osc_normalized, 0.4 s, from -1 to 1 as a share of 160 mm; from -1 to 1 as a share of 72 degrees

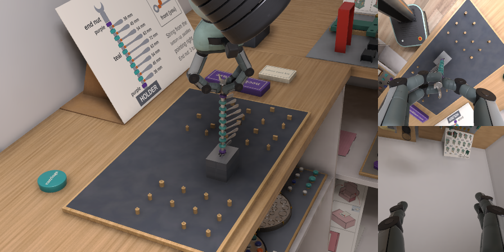R 102 -430 1647, 79 -46 -39, 52 85 5, 126, tips 0 -75 146, 12 74 147, -12 74 147. L 311 394 1012, 1 -3 -100, 17 99 -3, 0, tips 0 10 129, 12 -7 130, -12 -7 130. Base. Camera -568 797 1537, 80 -30 -53, -38 -92 -5

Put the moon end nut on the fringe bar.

[0.000, 0.000, 0.000, 0.000, 0.000, 0.000, -1.00, 0.000, 0.000, 0.000, 0.000, 0.000, 0.000, 0.000, 0.000, 0.000, 0.015, -0.008, 0.000, 0.014, -0.003, -0.624, 1.00, 0.000, 0.000, 0.000, 0.000, 0.000, 0.000, 0.000, 0.000, 0.000, 0.000, 0.000, 0.000]
